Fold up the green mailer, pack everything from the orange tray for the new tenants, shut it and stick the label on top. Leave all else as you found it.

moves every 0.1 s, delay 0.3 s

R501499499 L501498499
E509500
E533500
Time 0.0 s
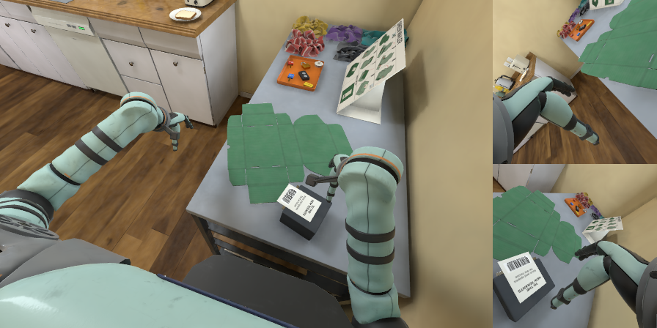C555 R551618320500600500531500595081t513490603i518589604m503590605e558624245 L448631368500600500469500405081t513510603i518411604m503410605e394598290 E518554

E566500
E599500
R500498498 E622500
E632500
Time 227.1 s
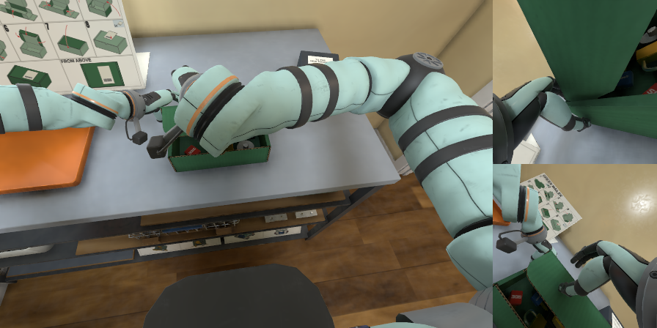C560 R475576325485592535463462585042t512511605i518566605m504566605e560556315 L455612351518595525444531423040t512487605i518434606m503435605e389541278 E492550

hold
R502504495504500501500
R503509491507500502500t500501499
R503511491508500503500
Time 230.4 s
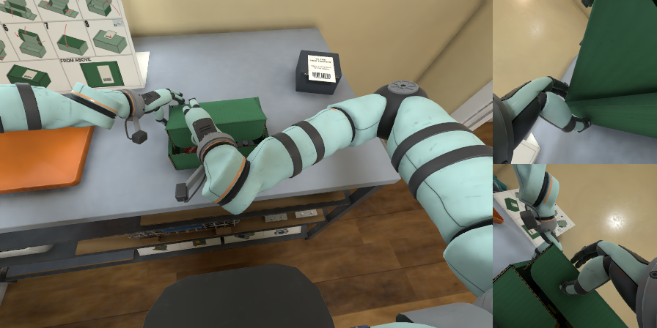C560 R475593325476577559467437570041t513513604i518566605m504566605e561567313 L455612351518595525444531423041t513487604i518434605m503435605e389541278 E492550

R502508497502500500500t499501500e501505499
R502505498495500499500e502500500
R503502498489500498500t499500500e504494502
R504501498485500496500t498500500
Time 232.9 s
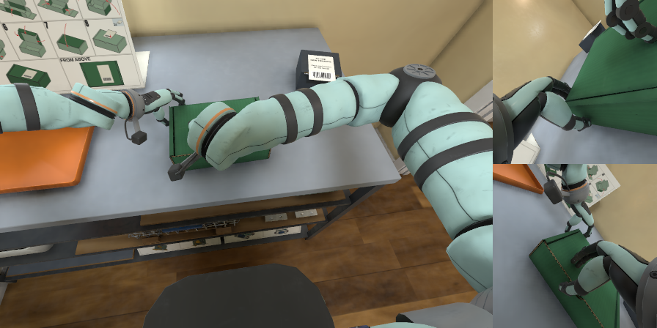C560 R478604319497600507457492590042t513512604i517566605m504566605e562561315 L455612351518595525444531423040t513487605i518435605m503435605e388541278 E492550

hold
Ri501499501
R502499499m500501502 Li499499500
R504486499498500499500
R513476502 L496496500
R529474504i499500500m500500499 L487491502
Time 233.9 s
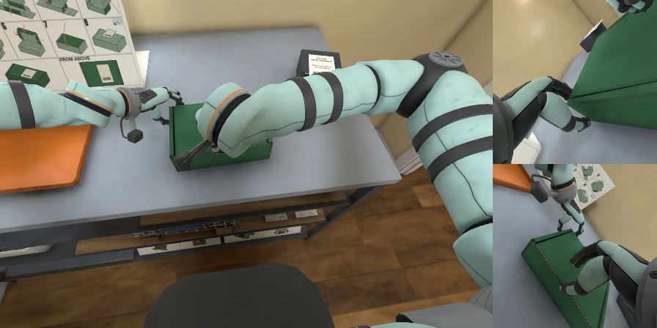C560 R485596320497600506457494590042t513512604i518566606m504567606e569555314 L452611351518595525444531423040t513487604i517434605m503435605e388538276 E492550

R537501525514508502500 L478464489496514505500e516456493
R536501525515509502500 L493474489496515505500e516472499
R535501524516509502500 L507486490495516506500e518485508
R535502525516509502500 L518495491495517507500e519494514
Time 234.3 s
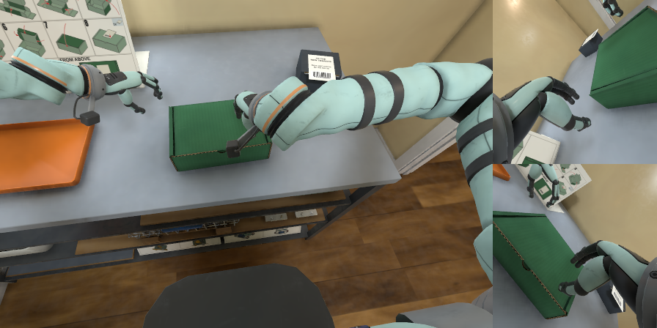C560 R503593329496598521465479591042t513512604i517566606m504567605e587554309 L440598349518596520432526432040t513487605i518434605m503435605e391518273 E492550

R536502525515509502500 L524501491495517506500e519499516
R536502525515509502500 L526500492496517505500e518502516
R536502524515509502500 L520500493497513505500e515502513
R535501524515509502500 L510499496498506503500
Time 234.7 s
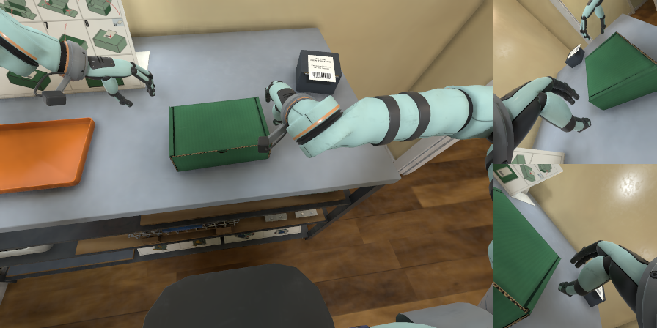C560 R519594342497590543479457588042t513512604i517566606m504566605e600557302 L442591345513599510415516449041t513487604i518434605m503435605e397510274 E492550

R535501524516509502500
R534502524516509502500e508508491
R534502525515509502500e505507493 L499499499
R534502526515509502500e503509495
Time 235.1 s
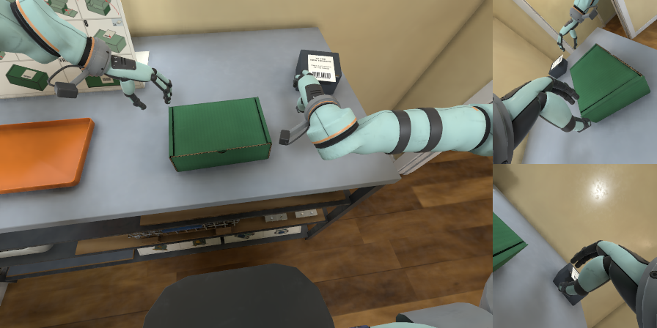C560 R535595354501578562492438578042t513512604i517566606m504566605e608559295 L450592342508600503407508465041t513487604i518434605m503435605e402510278 E492550

R528501520513507502500e500509497
R514500508507504501500
R503498501
hold
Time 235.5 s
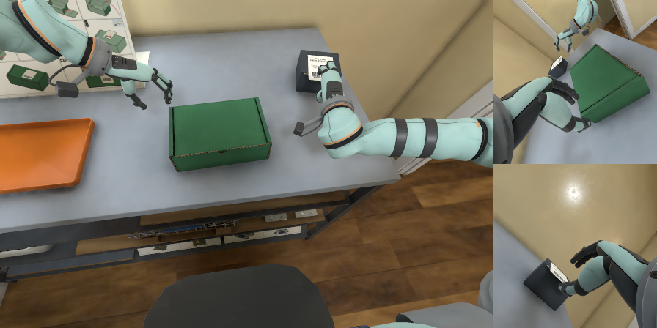C560 R550596366508562578504422562042t513512604i517566606m504566605e612562291 L450592342508600503407508465041t513487604i518434605m503435605e403510278 E492550

hold
hold
hold
R499498498
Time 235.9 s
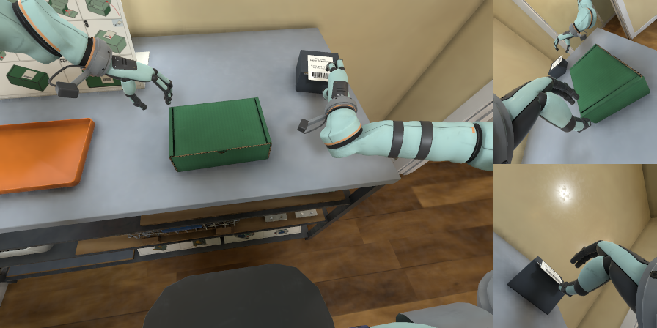C560 R554596369511557581507418557042t513512604i517566606m504566605e612564290 L450592342508600503407508465041t513487604i518434605m503435605e403510278 E492550

hold
R499498498
hold
L499499499
R500499500t500502500i500497500m500498500
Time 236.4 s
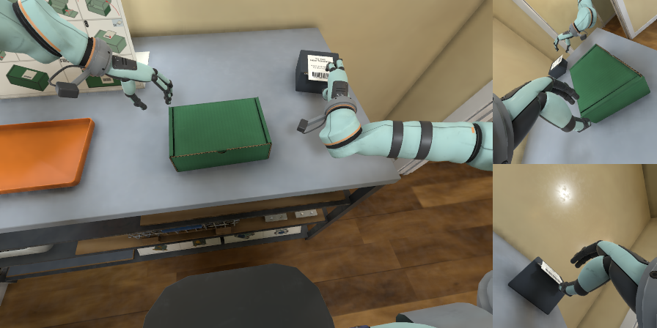C560 R554596369511557581507418557042t513512604i517566606m504566605e612564290 L450592342508600503407508465041t513487604i518434605m503435605e403510278 E492550

R501505508t500505500i500495500m500495500
R502511517i500495500m500495500
R502512518t500502500i500498500m500499500
R502511516t500508499i500494499m500498499
R502509514t500501500i500499500m500499500e491502508
R502508513t500505499i500496499m500497499
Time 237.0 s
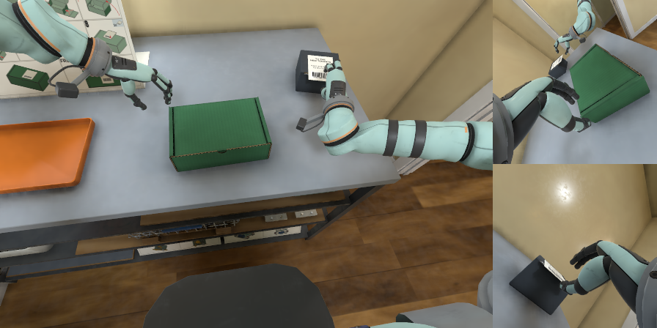C560 R554599373511557581507418557035t513515605i517562606m504563605e610566292 L449592342508600503407508465041t513487604i518434605m503435605e402510278 E492550

R501504508t500499500i500502500m500499500
R500500502
hold
hold
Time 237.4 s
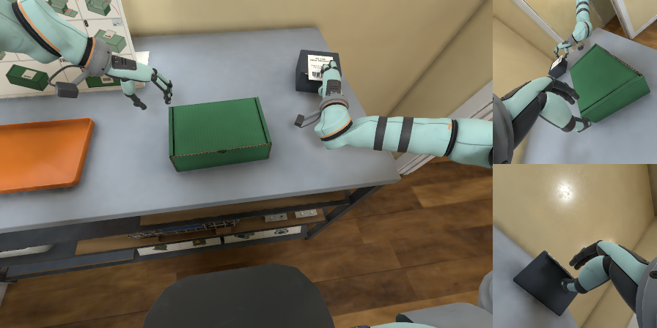C560 R555604379511557581507418557029t513519604i517559605m504561605e607567294 L450592342508600503407508465041t513487604i518434605m503435605e402510278 E492550

hold
Rt500501500i500498500m500499500
Rt500504500i500495500m500496500
hold
Ri500495500m500496500
Rt500503500i500495500m500496500
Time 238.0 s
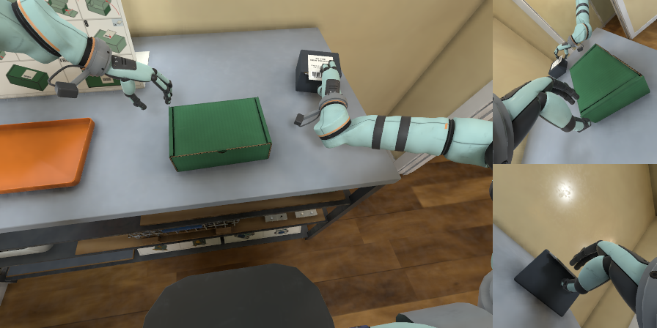C560 R555605381511557581507418557029t513519604i517561605m504560605e606567295 L450592342508600503407508465041t513487604i518434605m503435605e402510278 E492550

Rt500503500i500495500m500496500
Rt500503500i500495500m500496500
Rt500503500i500495500m500496500
Rt500503500i500495500m500496500
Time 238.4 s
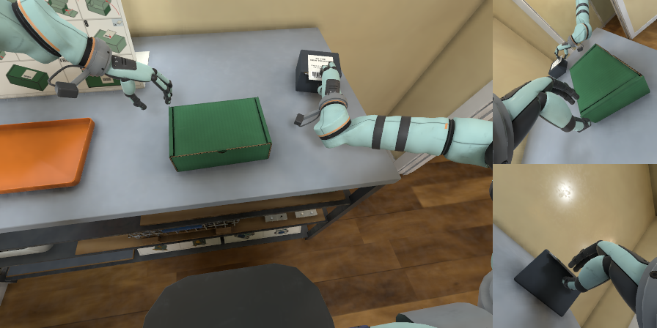C560 R555605381511557581507418557019t513523604i517554605m504555605e606567295 L450592342508600503407508465041t513487604i518434605m503435605e402510278 E492550

Rt500503500m500496500
Rt500504500i500500499m500496500
Rm500496500
Rt500504500m499500500 L500498499
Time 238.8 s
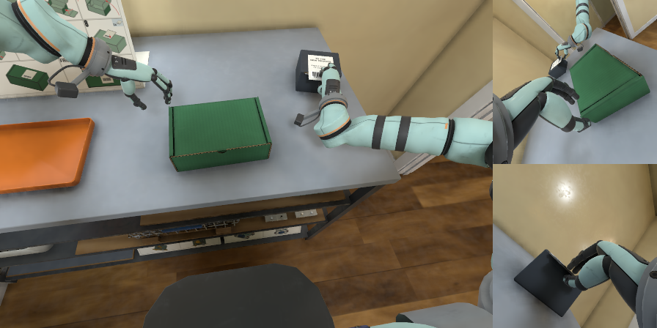C560 R555605381511557581507418557011t513526604i517549606m504550605e606567295 L450592342508600503407508465041t513487604i518434605m503435605e403510278 E492550

Rt500504500i500501500m500501500
Rt500504500
Rt500504501i500502501
Rt500504500
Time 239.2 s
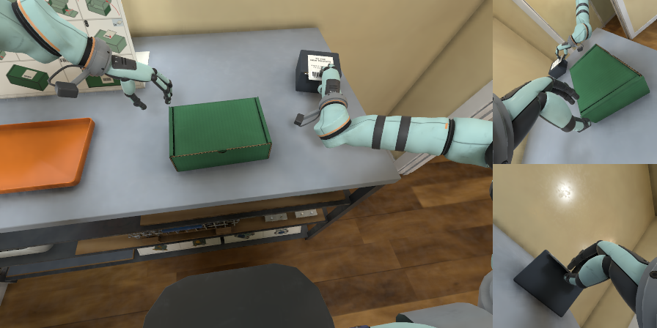C560 R555605381511557581507418557007t513530604i517549605m503549606e606567295 L450592342508600503407508465041t513487604i518434605m503435605e403510278 E492550

Ri500501500
Rt501513494i500490497m500494498
Rt503527485i499480491m500489495
R500498499t506536474i499474485m501484491
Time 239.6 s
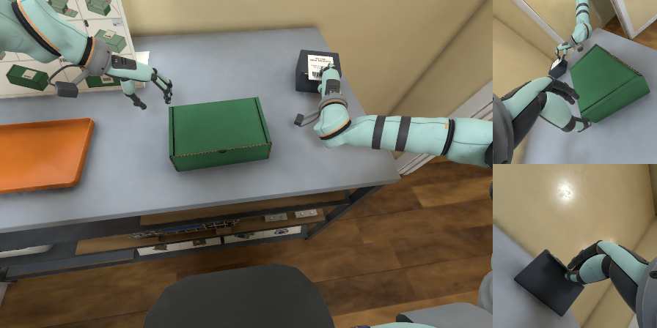C560 R555605381511557581507418557005t513534605i517551606m504550606e606567295 L450592342508600503407508465041t513487604i518434605m503435605e403510278 E492550

R500491498t505532477i498475486m501483491
R499481497t505531478m500483491
R498474494
R499469493500499500500t506529479
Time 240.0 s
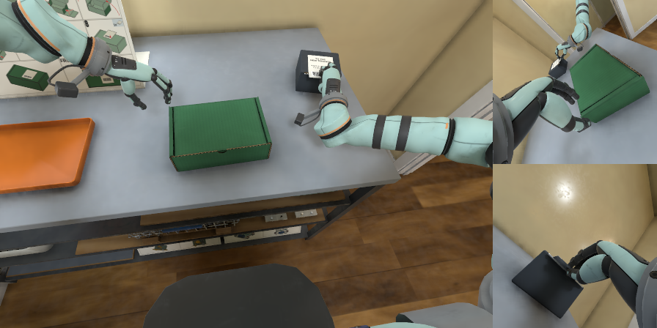C560 R556604381511557582507418556000t514540602i519548604m507549605e606567295 L450592342508600503407508465041t513487604i518434605m503435605e403510278 E492550

R499467494499498500500t505528480i499475485m503488493e506479499
R499465494498497500500e508474497
R498463493497496500500e510473494
R495463491497495500500e509475493
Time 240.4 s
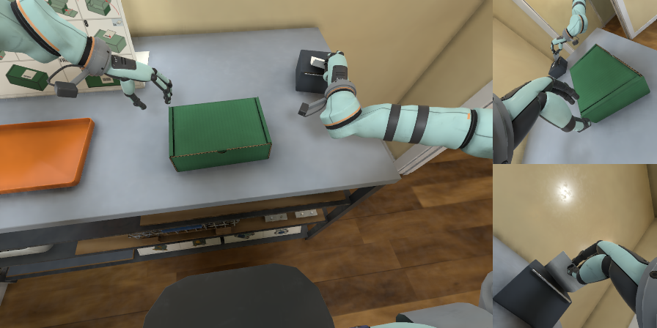C560 R555594379510557581506418557000t513542601i517548605m501546604e609562293 L450592342508600503407508465041t513487604i518434605m503435605e402509278 E492550

R484470486497494500500t504527482i499474485e503482498
R470479481497494500500
R460489479498495500500
R455497479498496500500
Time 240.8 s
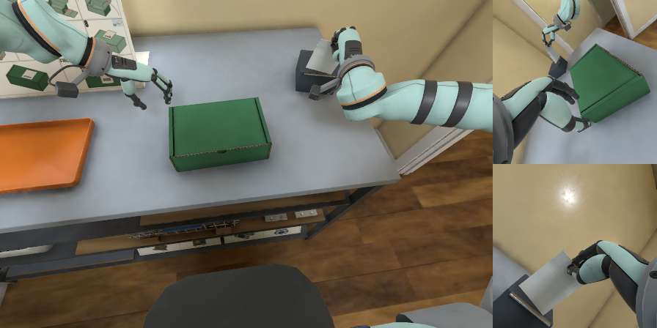C560 R553578376505561579502421561000t514542601i517548605m502546604e613551291 L450592342508600503407508465041t513487604i518434605m503435605e402510278 E492550

R453500478498496500500e474513522
R453501478498496500500e472512522
R454501477497496500500t503526482i499473484m502487493e470515521
R454500477497495500500e467517519
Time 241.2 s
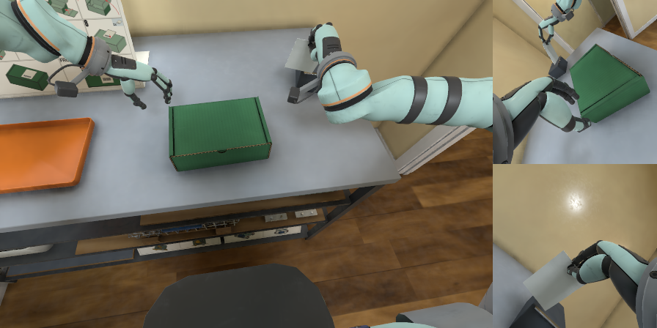C560 R535574367499564577498423564000t514542601i517548605m502546604e609551295 L450592342508600503407508465041t513487604i518434605m503435605e403510278 E492550

R454501477498495500500e464517518
R454501478498496500500e461517516
R454501478498496500500e459517514
R454501477498495500500e457515511
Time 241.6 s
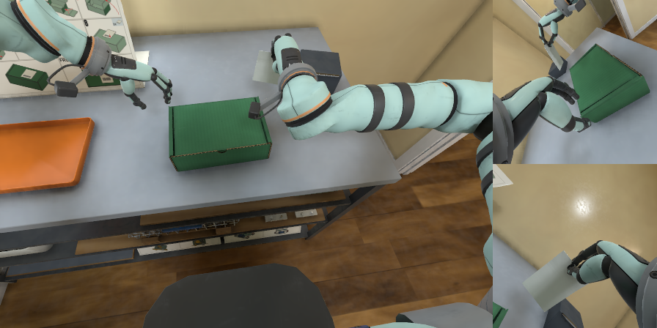C560 R514575357494567574493426567000t514542601i517548605m501545604e595558304 L450592342508600503407508465041t513487604i518434605m503435605e403510278 E492550

R454501477498495500500e456515508
R457500479498496500500t502526483m503487492e457512505
R473500485e473506502
R491499494e491501501
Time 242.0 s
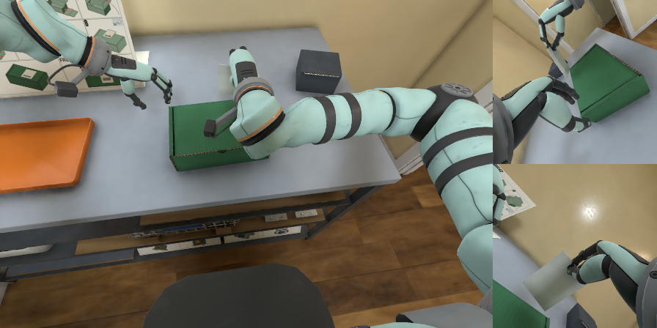C560 R493577347489570571488428569000t514542601i517548605m501545604e577565311 L450592342508600503407508465041t513487604i518434605m503435605e403510278 E492550

hold
Rt501526483m498488492
hold
hold
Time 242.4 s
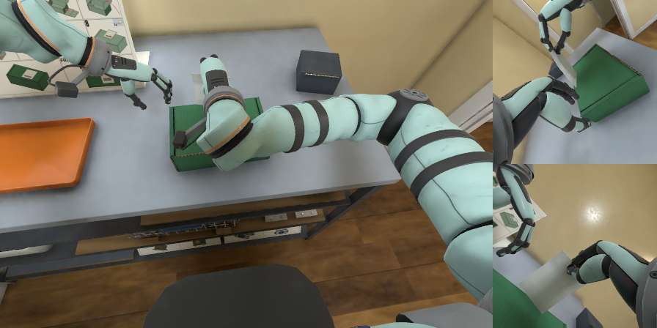C560 R484577343488571570487429570000t515542602i518548605m506546604e565569312 L450592342508600503407509465041t513487604i518434605m503435605e403510278 E492550

R501498498
hold
hold
R501505499 Lt500498500i500502500m500503500
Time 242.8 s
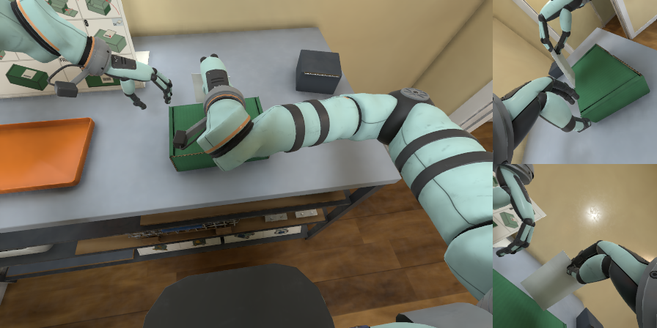C560 R484577343488571570487429569000t515541602i518548605m508546604e565569312 L450592342508600503407508465041t513487604i518434605m503435605e403510278 E492550

R501512498 Lt500496500i500503500m500502500
R501513494 Lt501483497i499511498m500506498
R502511490501500500500t501525484i498473483m497487492 Lt500499500i500501500m500501500
R503511487502500501500 Lt501487498i500509499m500506499
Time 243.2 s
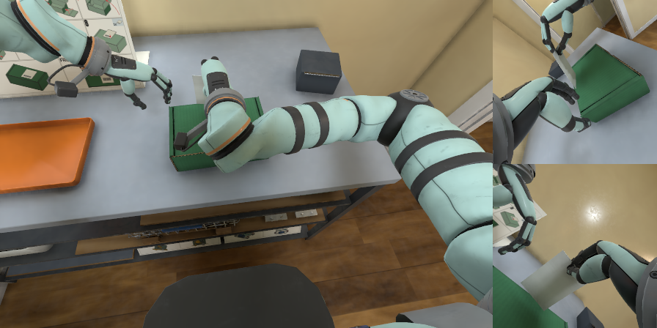C560 R484579342488571570487429570000t515541602i518548605m507546604e565570312 L450592342508600503407508465039t513487604i518435606m503436605e403510278 E492550

R503510484503500501500e501510496 Lt500505502i500497501m500499501
R503511484504500500500 Lt500504501
R503512485504500500500 L504499499
R503514486504500501500m502486491 L521502503500502501500m500499500e510507511
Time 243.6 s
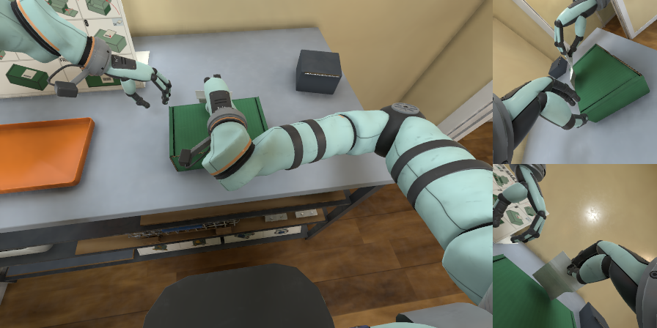C560 R485585338487569571487428568000t513541602i518548605m503546604e566575310 L450592342508600503407508465024t513477603i518442605m503440605e403510278 E492550

R503514487504500501500 L540504508499503503500e525509521
R503515489504500501500 L548506509499503503500e534507523
R504516490505500501500 L549506509499503503500
R503517491505500501500 L549506509499503503500
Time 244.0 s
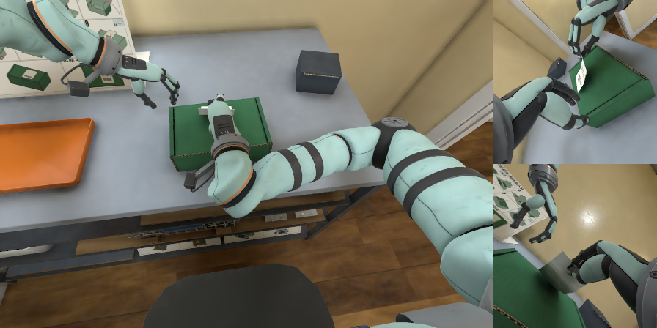C560 R486591332486564575488424563000t513541602i518548605m504546604e566581308 L456593344507600503406507467032t513483605i518438606m503438605e405511280 E492550

R502516492504500501500 L545507507500503503500
R500509495 L530510503500502502500
L513513500500501501500
Rt502524485 L503514498
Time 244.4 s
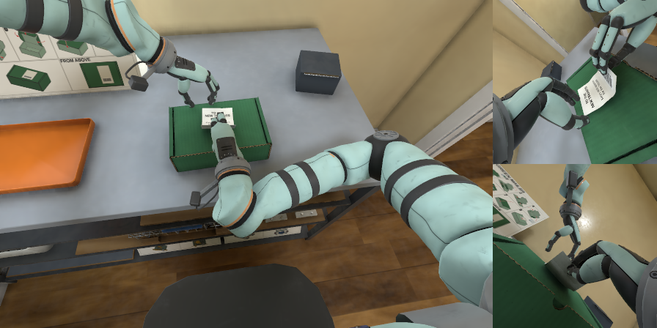C560 R486599328485559580489419558000t514541602i518547605m505546604e566587304 L477597348502600500404501472032t513483605i518438606m503438605e421513289 E492550

L500513497
L501508492
L502506486
L503507483
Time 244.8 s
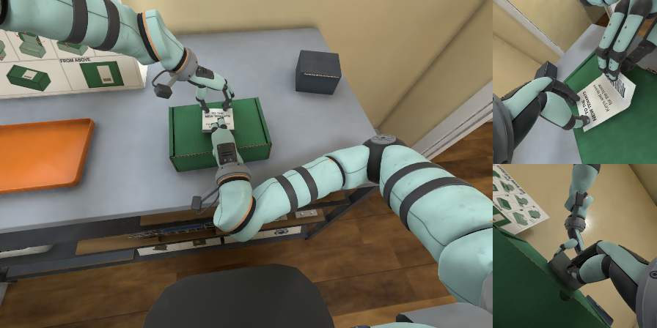C560 R486600328485558580489418557000t514541602i518547605m505547604e566588303 L483603349500600500404500473032t513483605i518438606m503438605e429517293 E492550

L503507483i501500500
L503508482t506500501
L502508483t508500501
L501508488t510500501m500499501
